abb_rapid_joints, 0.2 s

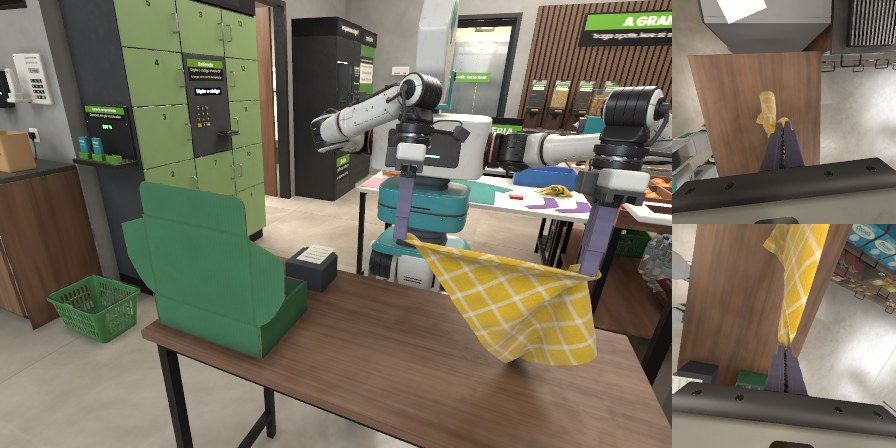R joints 99 -6 -70 58 77 -105 139, 543 53 290, 20 0 -98, 96 21 19, 2. L joints 114 60 -98 89 98 -96 -56, 510 371 275, 15 -1 -99, 98 10 15, 3. Torso joints 402. Base. Camera 1186 205 558, -85 -38 -36, -42 91 2
T_ROB_R: MoveAbsJ [98.6,-5.6,-70.3,57.6,76.6,-105.2,138.9], vmax, fine, tool0;
T_ROB_R: g_MoveTo 2.2;
T_ROB_L: MoveAbsJ [114.4,59.9,-97.7,88.6,98.5,-95.8,-55.7], vmax, fine, tool0;
T_ROB_L: g_MoveTo 3.1;
Set_torso [402.1];
Set_base [0.0,0.0,0.0];

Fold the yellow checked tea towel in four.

T_ROB_R: MoveAbsJ [101.7,-6.8,-69.6,52.6,74.7,-104.1,136.3], vmax, fine, tool0;
T_ROB_R: g_MoveTo 2.1;
T_ROB_L: MoveAbsJ [116.7,57.5,-95.9,86.2,97.6,-98.4,-54.8], vmax, fine, tool0;
T_ROB_L: g_MoveTo 5.9;
Set_base [-0.2,0.0,0.0];
